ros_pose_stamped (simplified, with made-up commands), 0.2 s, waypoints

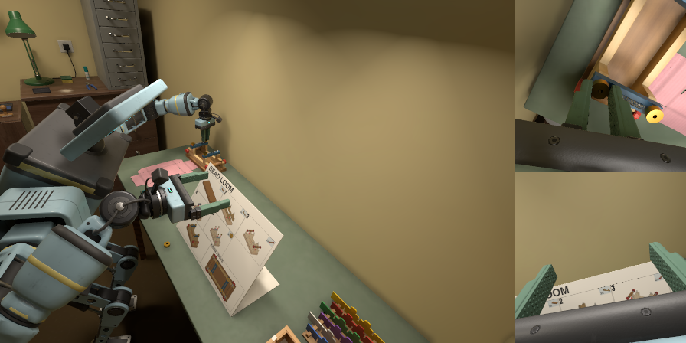R 505 -313 383, 94 35 -7, 35 -94 -3, 110. L 531 487 121, 0 0 -100, -72 -70 0, 21. Base. Camera 459 -808 770, 25 80 -55, 97 -23 11
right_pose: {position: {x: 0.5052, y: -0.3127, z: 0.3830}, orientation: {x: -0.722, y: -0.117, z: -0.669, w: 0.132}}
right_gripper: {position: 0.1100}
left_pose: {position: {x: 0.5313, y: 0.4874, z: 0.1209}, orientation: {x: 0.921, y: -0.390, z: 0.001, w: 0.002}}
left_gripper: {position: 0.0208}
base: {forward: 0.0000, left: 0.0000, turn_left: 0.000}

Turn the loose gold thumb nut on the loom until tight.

right_pose: {position: {x: 0.5053, y: -0.3126, z: 0.3831}, orientation: {x: -0.722, y: -0.117, z: -0.669, w: 0.132}}
left_pose: {position: {x: 0.5314, y: 0.4874, z: 0.1199}, orientation: {x: 0.799, y: -0.601, z: 0.000, w: 0.003}}
left_gripper: {position: 0.0109}
base: {forward: -0.0001, left: -0.0002, turn_left: 0.000}
